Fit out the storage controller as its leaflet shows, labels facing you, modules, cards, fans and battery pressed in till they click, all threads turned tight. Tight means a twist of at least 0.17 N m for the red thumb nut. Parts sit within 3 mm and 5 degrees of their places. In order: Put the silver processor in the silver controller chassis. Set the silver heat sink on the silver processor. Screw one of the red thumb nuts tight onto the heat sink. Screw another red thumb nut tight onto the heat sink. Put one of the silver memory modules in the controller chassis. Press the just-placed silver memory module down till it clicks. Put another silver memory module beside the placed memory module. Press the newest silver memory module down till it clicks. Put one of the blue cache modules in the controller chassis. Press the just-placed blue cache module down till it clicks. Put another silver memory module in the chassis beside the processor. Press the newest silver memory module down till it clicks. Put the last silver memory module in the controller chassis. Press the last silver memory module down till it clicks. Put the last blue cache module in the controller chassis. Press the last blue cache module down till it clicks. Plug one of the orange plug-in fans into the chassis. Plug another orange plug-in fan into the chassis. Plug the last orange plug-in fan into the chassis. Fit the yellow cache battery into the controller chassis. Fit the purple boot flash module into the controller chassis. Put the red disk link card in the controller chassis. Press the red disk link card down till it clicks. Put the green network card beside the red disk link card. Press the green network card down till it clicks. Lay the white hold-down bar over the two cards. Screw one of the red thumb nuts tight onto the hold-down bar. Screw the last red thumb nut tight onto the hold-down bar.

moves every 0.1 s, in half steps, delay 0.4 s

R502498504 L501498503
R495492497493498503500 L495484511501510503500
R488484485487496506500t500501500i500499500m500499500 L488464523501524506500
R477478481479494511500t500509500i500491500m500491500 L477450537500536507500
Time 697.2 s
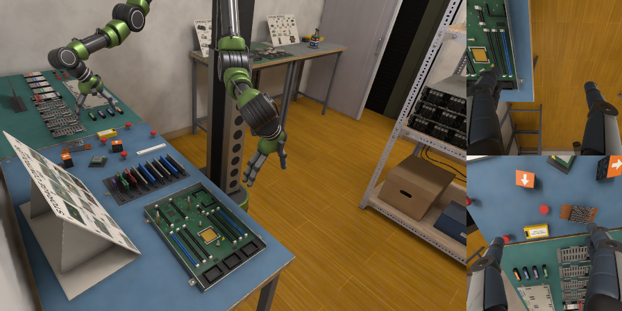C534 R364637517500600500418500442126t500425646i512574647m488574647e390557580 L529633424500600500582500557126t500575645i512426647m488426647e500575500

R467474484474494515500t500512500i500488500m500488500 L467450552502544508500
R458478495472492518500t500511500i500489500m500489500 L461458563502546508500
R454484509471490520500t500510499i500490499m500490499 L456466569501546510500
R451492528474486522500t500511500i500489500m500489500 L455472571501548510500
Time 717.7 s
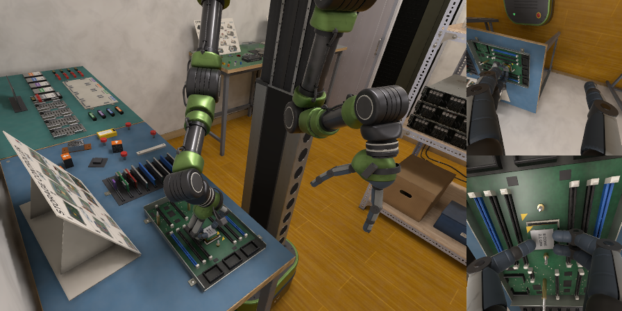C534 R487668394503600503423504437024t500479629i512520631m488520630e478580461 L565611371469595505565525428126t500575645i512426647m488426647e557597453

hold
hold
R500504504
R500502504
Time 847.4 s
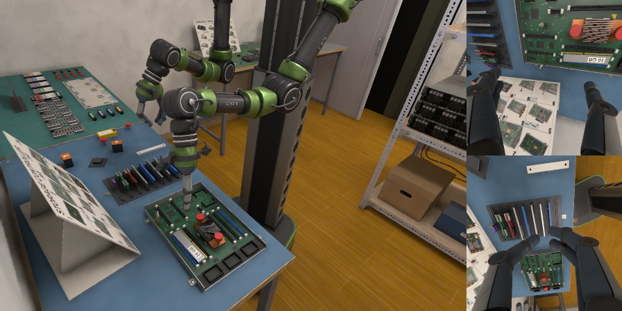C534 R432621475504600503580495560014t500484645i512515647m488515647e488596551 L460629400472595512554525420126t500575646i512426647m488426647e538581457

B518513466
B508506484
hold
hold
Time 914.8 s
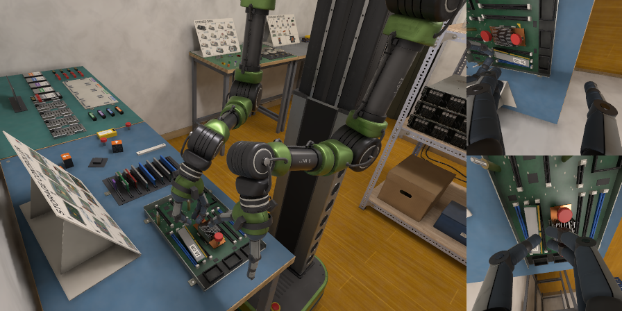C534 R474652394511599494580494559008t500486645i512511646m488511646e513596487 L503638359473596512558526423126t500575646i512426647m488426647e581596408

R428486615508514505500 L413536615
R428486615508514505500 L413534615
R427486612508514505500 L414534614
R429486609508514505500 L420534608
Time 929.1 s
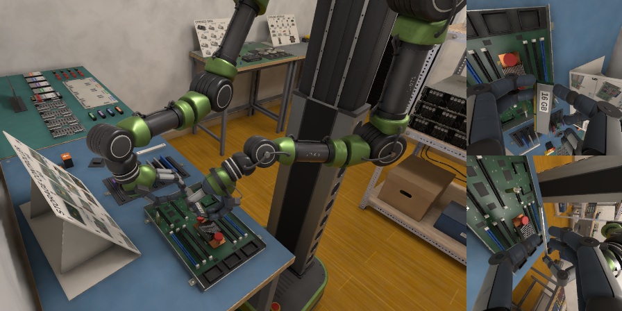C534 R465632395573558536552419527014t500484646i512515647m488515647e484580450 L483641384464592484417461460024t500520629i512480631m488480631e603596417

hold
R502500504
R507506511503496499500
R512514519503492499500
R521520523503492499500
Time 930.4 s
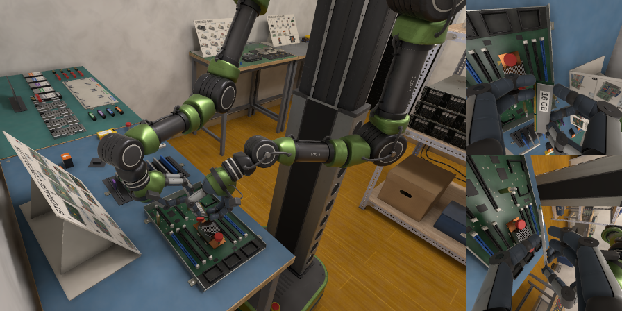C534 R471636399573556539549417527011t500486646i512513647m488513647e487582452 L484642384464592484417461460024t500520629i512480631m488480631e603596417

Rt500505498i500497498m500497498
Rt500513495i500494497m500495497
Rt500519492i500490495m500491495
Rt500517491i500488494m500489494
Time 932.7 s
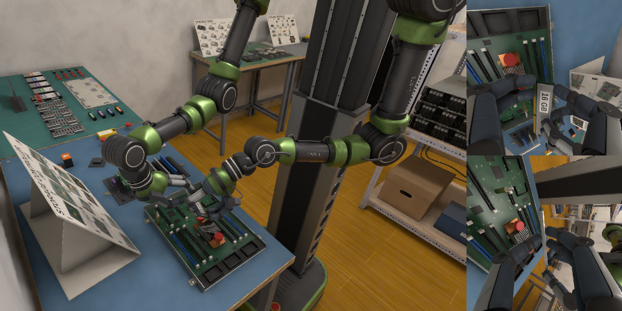C534 R472637399574555538549417525005t500488646i512509647m488509647e488583454 L483642384464592484417461460024t500521629i512480631m488480631e603596417

Rt500516492
hold
Rt500515493
hold
hold
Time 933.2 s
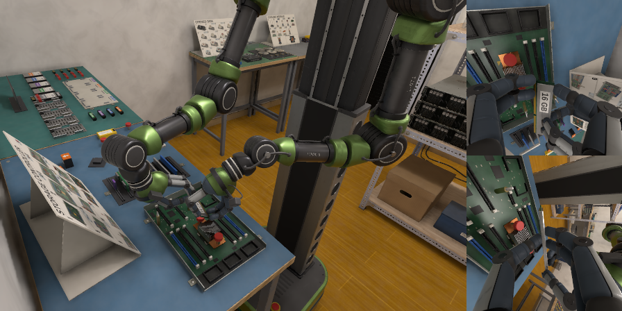C534 R472637399574555538549417525001t500490645i512508647m488508647e488583454 L483642384464592484417461460024t500521629i512480630m488480631e603596417

Lt500498500i500503499m500502499
Lt500499500i500501500m500501500
Lt500502500i500498500m500498500
Lt500503500i500497500m500497500
Lt500505500i500496500m500495500
Lt500507500i500493500m500493500
Lm500495500
hold
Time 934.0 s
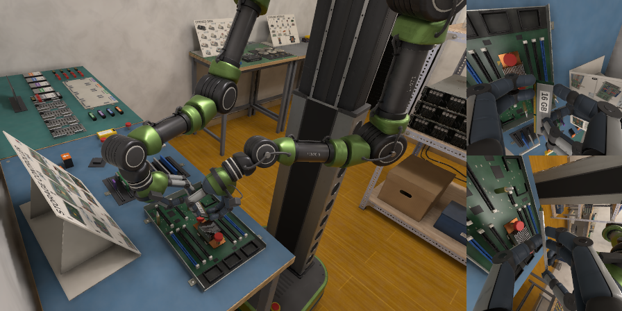C534 R472637399574555538549417525001t500490645i512508647m488508646e488583454 L483642384464592484417461460026t500522630i512479631m488479631e603596417

hold
hold
L503494502t500502500i500498500m500498500
L505488503
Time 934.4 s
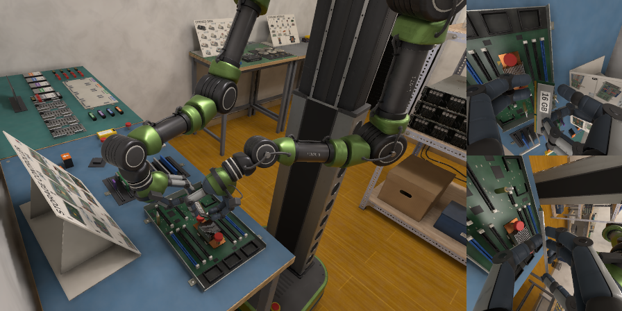C534 R472637399574555538549417525001t500490645i512508647m488508646e488583454 L484642384464592484417461460039t500528630i512473631m488473631e603596417

L511478505t500505501i500496501m500495501
L515464507
L516462508500498500500t500507507i500493507m500492507
L513472506502494501500t500511515i500487515m500487515
L508482503506486502500t500517514i500480514m500480514
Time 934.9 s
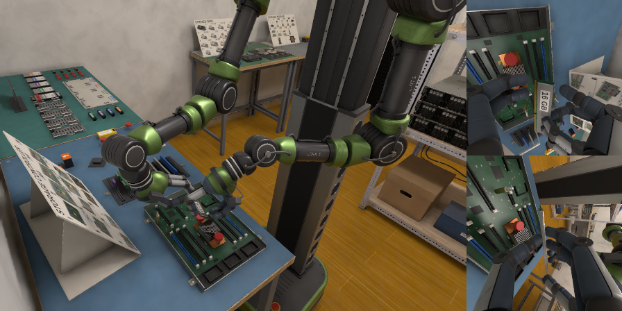C534 R472637399574555538549417525001t500490645i512508647m488508646e488583454 L484641384464592484417461460043t500531630i512470631m488471631e603596417

L507488500510478499500t500524509i500479508m500479508
L509486496514470500500t500528503i500476503m500476503
Ri500487494m500488494 L510484495517464499500t500525500i500481501m500482501
L514480492519458500500i500484500m500484500
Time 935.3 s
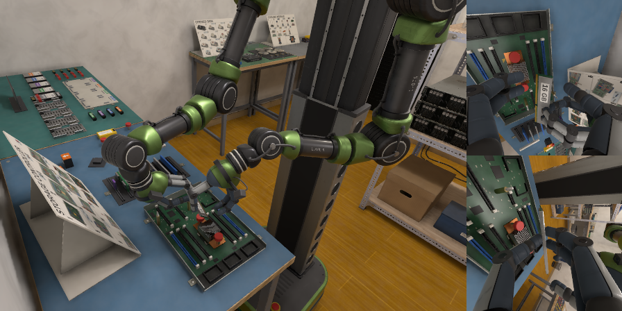C534 R472637399574555538549417525001t500490645i512508647m488508646e488583454 L486636385464592484418461458064t500541640i512459642m488459642e605596417

L515480491520456498500i500491499m500491499
L519480488520454498500
L521480485520454498500
R502498501499500502500 L522478483520454498500
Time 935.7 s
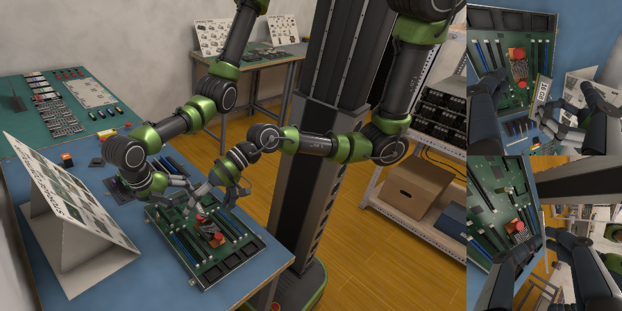C534 R472637399574555538549417525001t500490645i512508647m488508646e488583454 L487634384467593486426465442122t500572646i512432647m488433647e604596417

R500498500496500507500 L523480479520454498500
R501498498491498511500 L524484477521454497500
R500498496485496516500 L523488474521454497500
R500498493482496522500 L523492472520454498500
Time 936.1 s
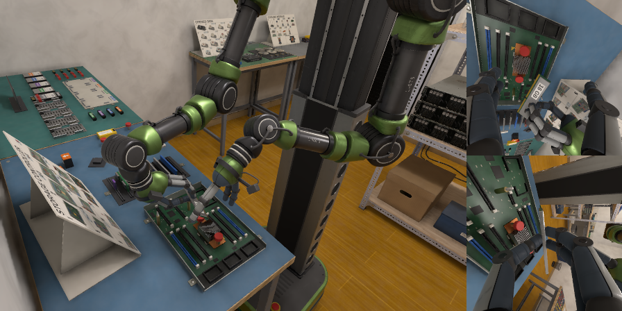C534 R472637399574555538549417525000t500490645i512508647m488507646e488583454 L490631382470595489444473422126t500576645i512426646m488426646e602596416

R498500492476494527500 L524496470520454498500
R497502489473494532500 L523500467520454498500
R497504489471494534500 L522504464521454497500
R499508487471494534500 L521510463521454497500
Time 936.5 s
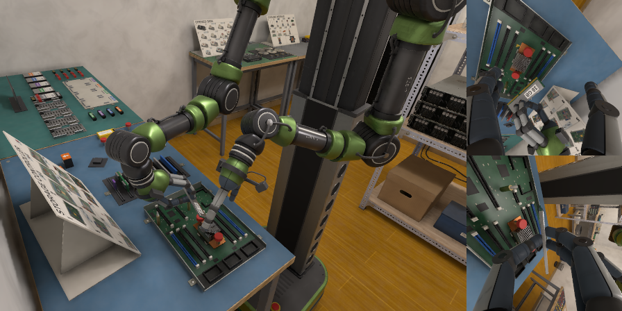C534 R472638399570562535554421530000t500490645i512508647m488507646e490585456 L494628378473596493466484408126t500576645i512426646m488426646e598596416

R500512486470494533500 L522514462520454498500
R501516487469494535500 L519516462520454498500
R503522488469494535500 L516520463522454499500
R506526490470494536500 L515520465522454499500
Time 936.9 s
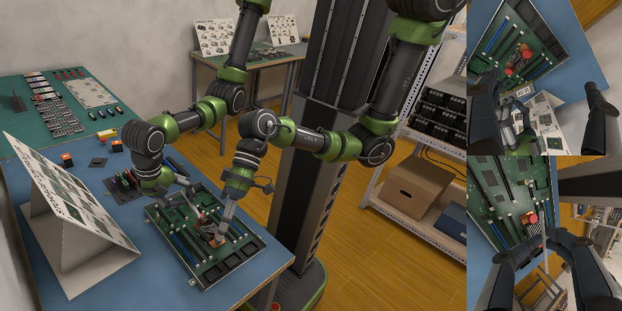C534 R471639397557578527565437543000t500490645i512508647m488508646e495588462 L498629373475597498491495401126t500576645i512426646m488426646e594596415

R509530489470494536500 L513522464520454498500
R513534491471494534500 L513522468521454497500
R513538494475494529500 L510520469521454497500
R514540497478494524500 L509520475520456498500
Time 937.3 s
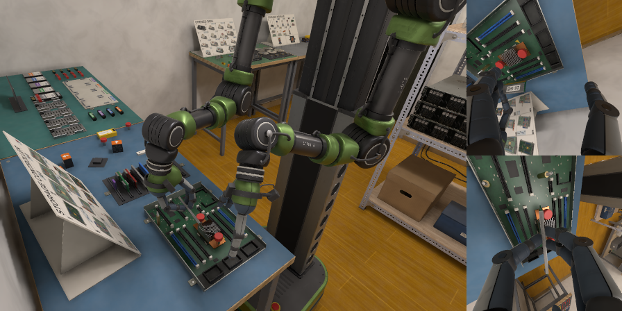C534 R470642394540590514573459554000t500490645i512508647m488508646e502592470 L500632367475597503516507402126t500576645i512426646m488426646e590596414

R515542498484496518500 L507516478517462499500
R515542498487498513500 L506514483513468499500
R517540499493498507500 L505508489510476499500
R514536500 L504504493507484500500
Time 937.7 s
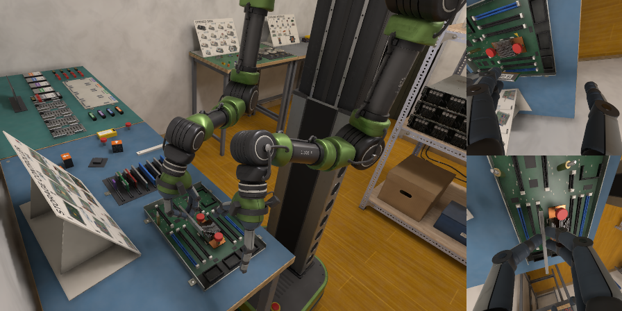C534 R472648392523597501577481561000t500490645i512508647m488508646e509595479 L502635361475596509541519411126t500576645i512426646m488426646e585596411

R513530501
R511524502 L503500499503496499500
R509516501
R506510502t500514494
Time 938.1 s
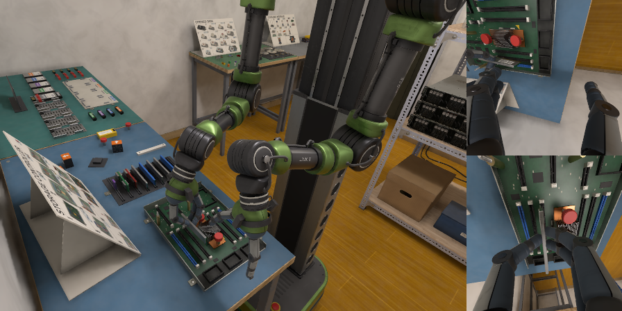C534 R474655391516599495577491564000t500490645i512508647m488508646e512596485 L503638359473596511556525421126t500576645i512426646m488426646e582596409

hold
R502502501
hold
hold
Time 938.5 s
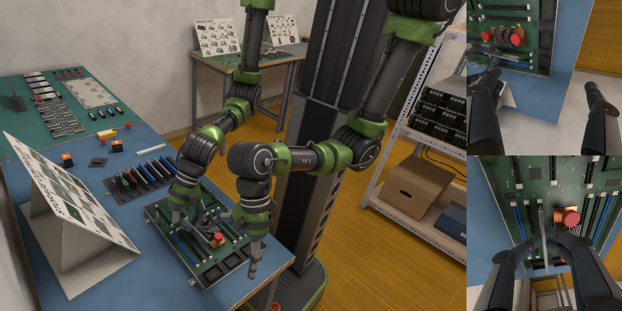C534 R475659391516599495576491564000t500490645i512508647m488508646e512596485 L503638358473596512558526423126t500576645i512426646m488426646e581595408

hold
hold
hold
L500498504
hold
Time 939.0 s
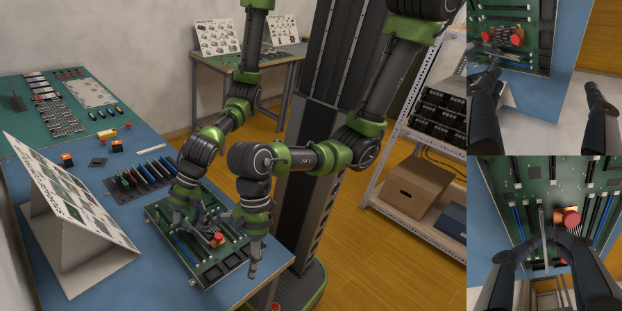C534 R475659391516599495576491564001t500490645i512508647m488508646e512596485 L503638358473596512558526423126t500576645i512426646m488426646e581595408

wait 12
R503500502499500502500
R503502502498500503500
R502508504
R502514504
R501516503
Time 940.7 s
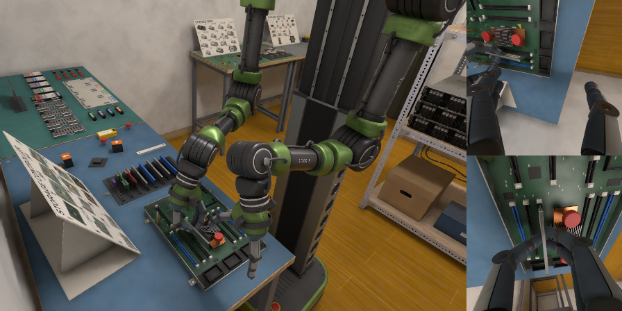C534 R475659391516599495576491564001t500490645i512508647m488508646e512596485 L503638359473596512558526423126t500576645i512426646m488426646e581595408

R502516501
R502512501
R502510501
hold
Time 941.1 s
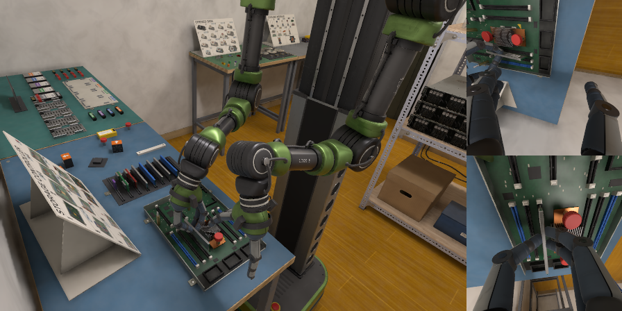C534 R476661391515599494577492564001t500490645i512508647m488508646e512596486 L503638359473596512558526423126t500576645i512426646m488426646e581595408

hold
hold
R502502501t500510496i500490496m500491496
R502500501t500504499i500496499m500497499
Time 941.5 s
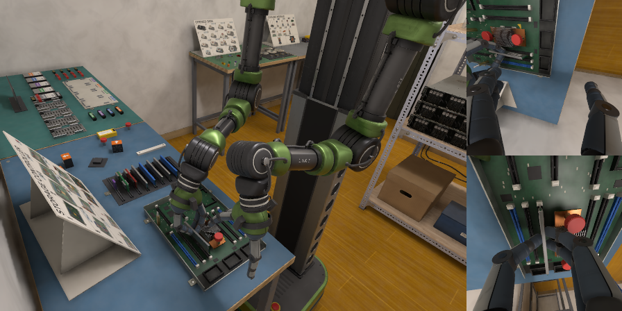C534 R475663391515599494577493564000t500490645i512508646m488508646e512596486 L503638359473596512558526423126t500576645i512426646m488426646e581595408

R500498500t500499500i500501500m500501500
Rt500498500i500502500m500502500
R500498500t500497500i500503500m500503500
Rt500497500i500503500m500503500
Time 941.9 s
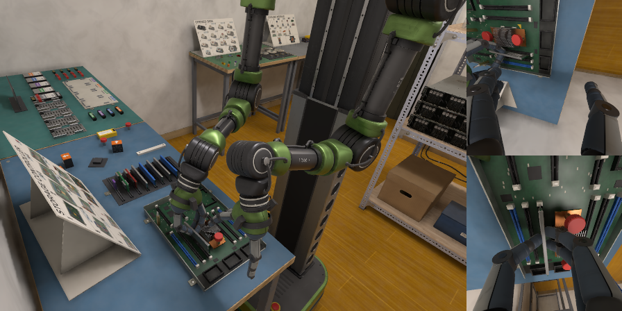C534 R475663391515599494577493564001t500490645i512508646m488508646e512596486 L503638359473596512558526423126t500576645i512426646m488426646e581595408

hold
Rt500499500i500503500m500503500
Rm500502500
hold
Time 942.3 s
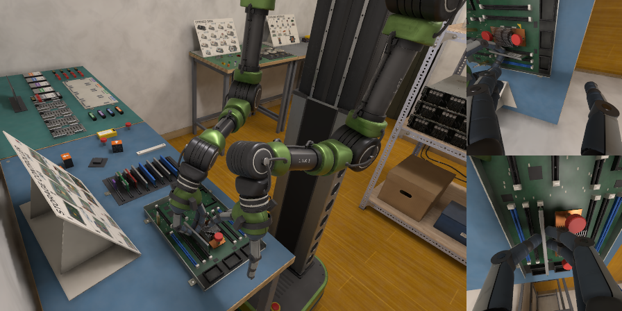C534 R475663391515599494577492564006t500488645i512510647m488510646e512596486 L503638359473596512558526423126t500576645i512426646m488426646e581595408

Ri500503500 L502500501
hold
Ri500503500
hold
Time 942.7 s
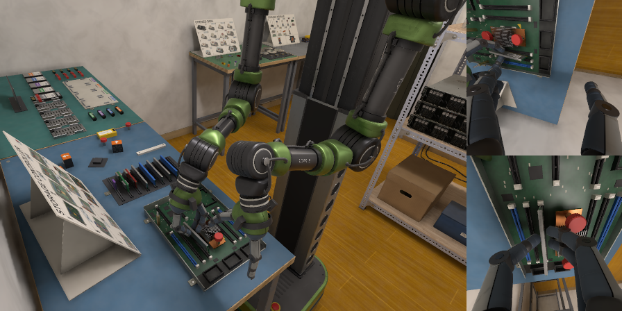C534 R475662391515599494577492564010t500486645i512512647m488513646e512596486 L503638359473596512558526423126t500576645i512426646m488426646e581595408

Ri500503501
Ri500504501
hold
Ri500504501
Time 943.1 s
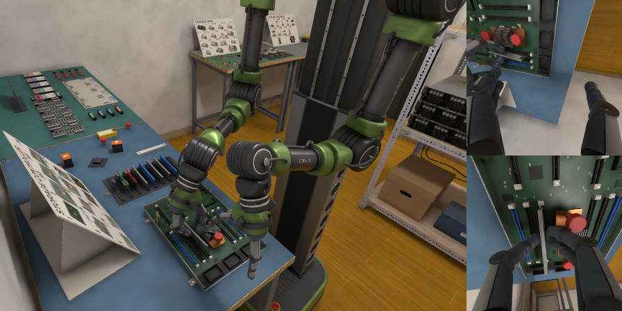C534 R475662391515599494577492564011t500486645i512512646m488513646e512596486 L503638358473596512558526423126t500576645i512426646m488426646e581595408

hold
hold
Ri500505501
hold
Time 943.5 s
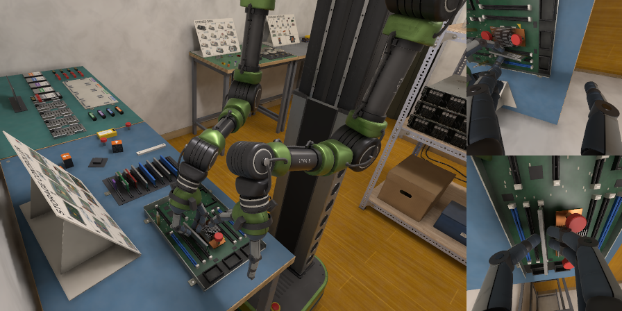C534 R475662391515599494577492564011t500486645i512513646m488513646e512596486 L503638358473596512558526423126t500576645i512426646m488426646e581595408

hold
hold
hold
Ri500505502
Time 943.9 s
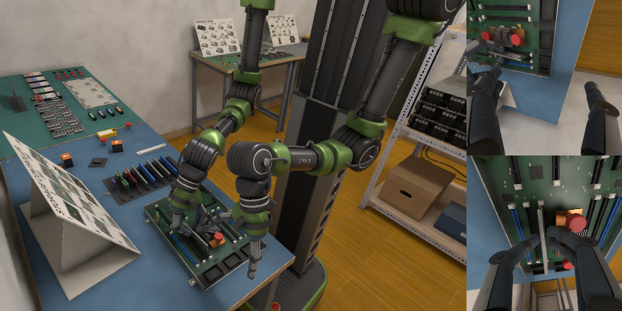C534 R475662391515599494577492564011t500486645i512513646m488513646e512596486 L503638358473596512558526423126t500576645i512426646m488426646e581595408

hold
hold
Ri500505501
hold
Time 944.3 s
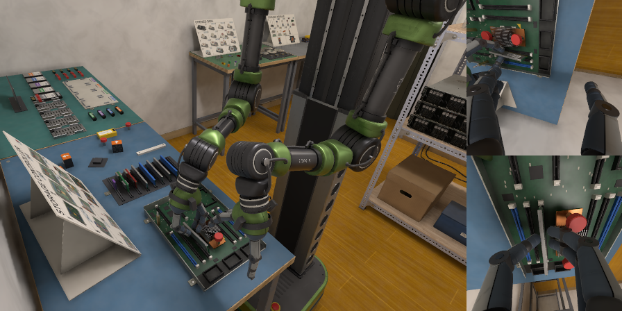C534 R475662391515599494577492564011t500486645i512513646m488513646e512596486 L503638358473596512558526423126t500576645i512426646m488426646e581595408

hold
hold
hold
hold
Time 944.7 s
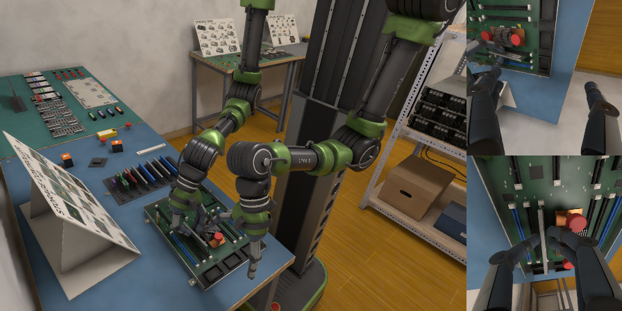C534 R475662391515599494577492564011t500486645i512514647m488513646e512596486 L503638358473596512558526423126t500576645i512426646m488426646e581595408

hold
hold
hold
hold
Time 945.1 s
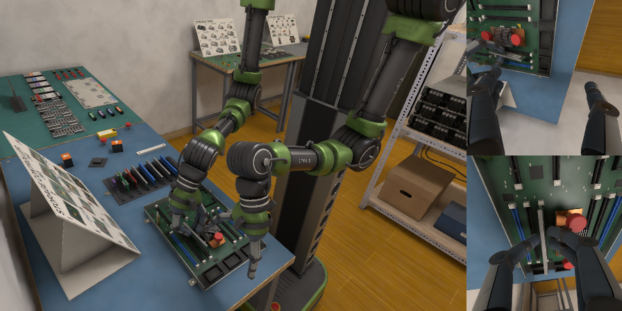C534 R475662391515599494577492564011t500486645i512514647m488513646e512596486 L503638358473596512558526423126t500576645i512426646m488426646e581595408

hold
hold
hold
hold
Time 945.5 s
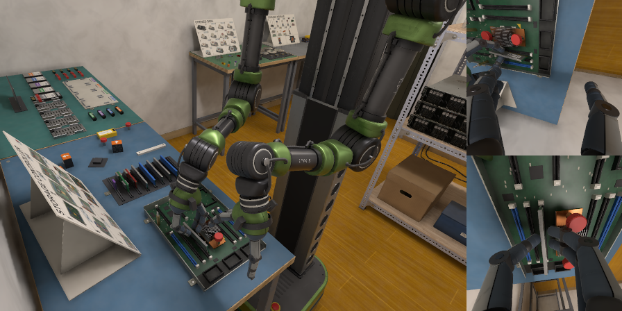C534 R475662391515599494577492564011t500486645i512514647m488513646e512596486 L503638358473596512558526423126t500576645i512426646m488426646e581595408

hold
R502496504
R504494505
Ri500505501
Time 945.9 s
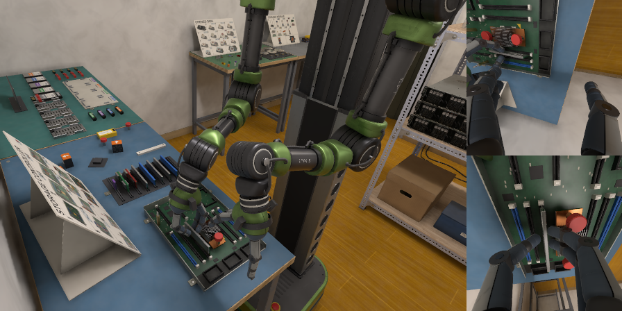C534 R475662391515599494577492564011t500486645i512514647m488513646e512596486 L503638358473596512558526423126t500576645i512426646m488426646e581595408

hold
hold
R502498501
hold
Ri500503501
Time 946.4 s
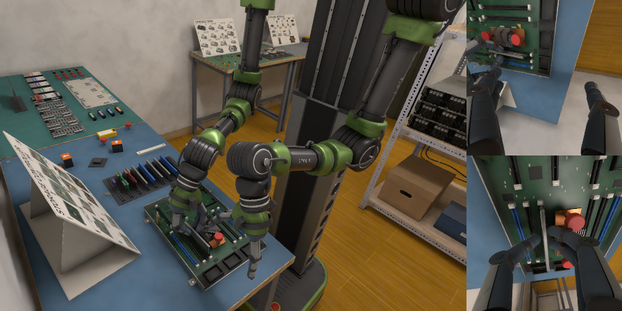C534 R475662391515599494577492564012t500486645i512515647m488513646e512596486 L503638358473596512558526423126t500576645i512426646m488426646e581595408

R501484503
R500456504
R487436525503504502500 L487504520
R465428556505510503500i500498499 L464514550
R445440588508516505500t500499500i500497499 L439526582
R431456610508518505500 L422532602
R423470622510518506500 L414534611
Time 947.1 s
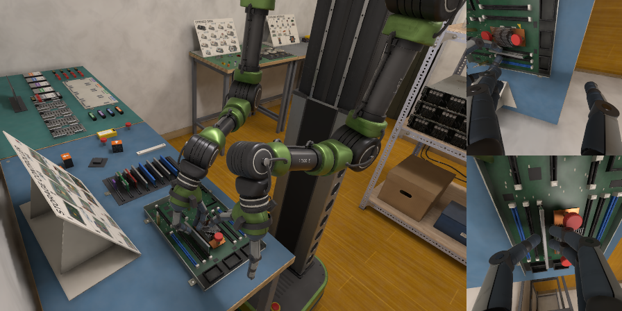C534 R475660392515599494577492564013t500486645i512517647m488513646e512596486 L503638358473596512558526423126t500576645i512426646m488426646e581595408

R421478625510518506500 L413536615
R420482627509518508500 L413536615
R421482625509518508500 L413536615
R422482624509518508500 L416534610
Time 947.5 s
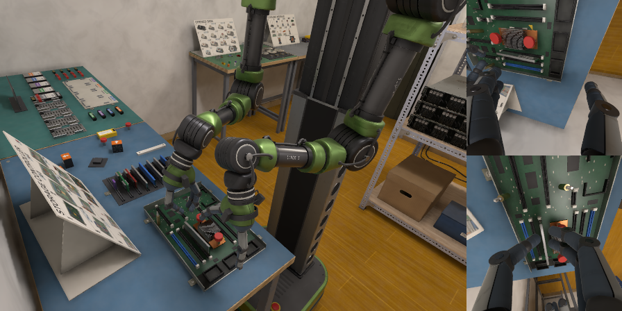C534 R468650402512599496581492558012t500485645i512515647m488513646e515596492 L495641368474596512558526423126t500576645i512426646m488426646e578595409

R424482620509518508500 L422532605
R438486598507514507500 L439526582
R462490564506510506500 L463514552
hold
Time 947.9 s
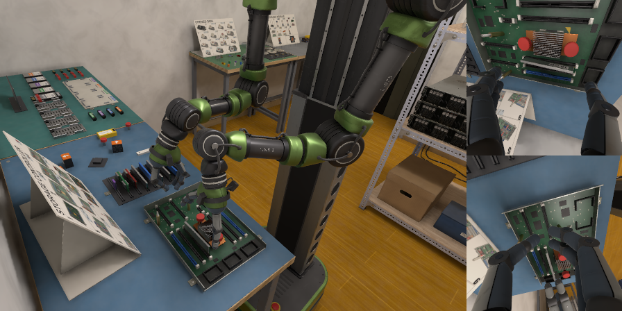C534 R454646422509600499587493549013t500485645i512515647m488513646e519596498 L480647387474596512558525423126t500576645i512426646m488426646e569593410

hold
R502498501502500501500
hold
hold
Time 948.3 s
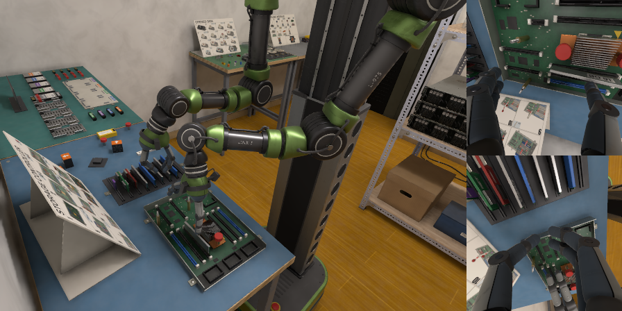C534 R443644439506600502591494542013t500485645i512515647m488513646e522596500 L469652400474596512558525423126t500576645i512426646m488426646e560590413

hold
hold
hold
L504500498
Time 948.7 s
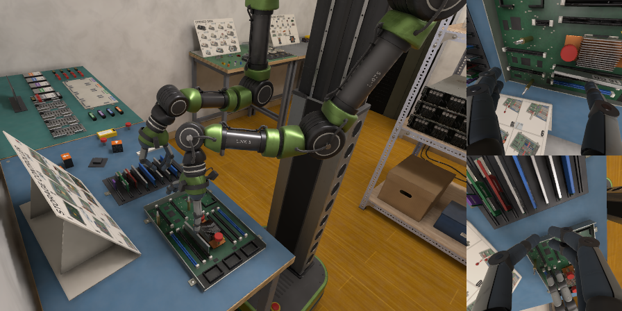C534 R442644440505600504591494541013t500485645i512515647m488513646e523596500 L468652401473596512558526423126t500576645i512426646m488426646e559590413

hold
hold
hold
hold
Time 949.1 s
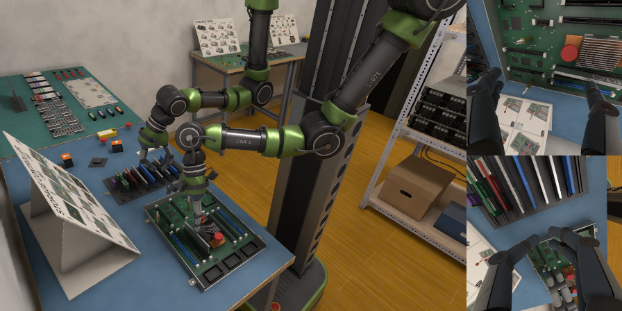C534 R442644440505600504591494541013t500485645i512515647m488513646e523596500 L468652401473596512558526423126t500576645i512426646m488426646e559590413

L503506502
L505514503
L505516503
L504516500499500502500
L503516499
L504520500
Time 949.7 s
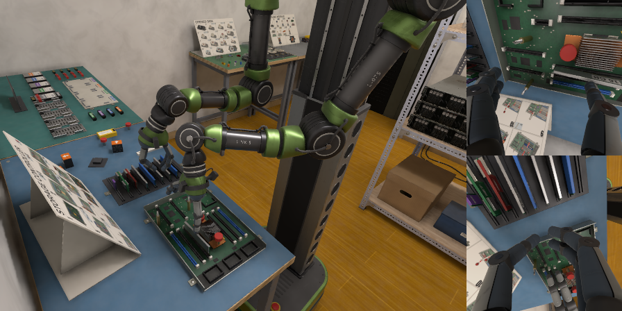C534 R442644440505600504591494541013t500485645i512515647m488513646e523596500 L468653401473596512558526423126t500576645i512426646m488426646e559590413

L504526500
L506534499t500499501
L504538498503500502500t500498501
L507542497
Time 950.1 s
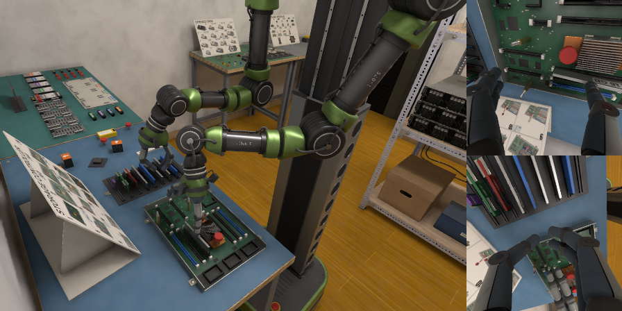C534 R442644440505600504591494541013t500485645i512515647m488513646e523596500 L469655401473596511558526423126t500576645i512426646m488426646e559590413

Lt500497502
L508536495t500496502
Lt500495502
Lt500494502
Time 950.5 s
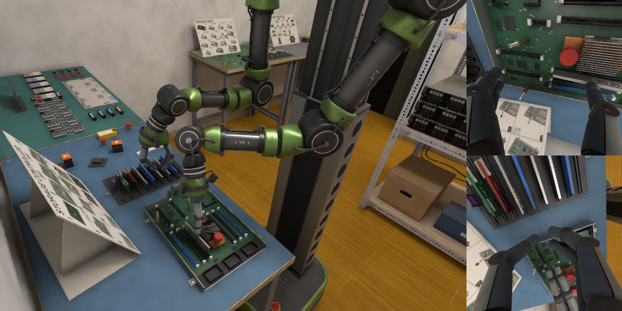C534 R442644441505600503591494541013t500485645i512515647m488513646e522596499 L468656402475596508559522422126t500577644i512426646m488426646e558590414

L505524496t500494503
Lt500493503
L503518495
L503506492t500492503
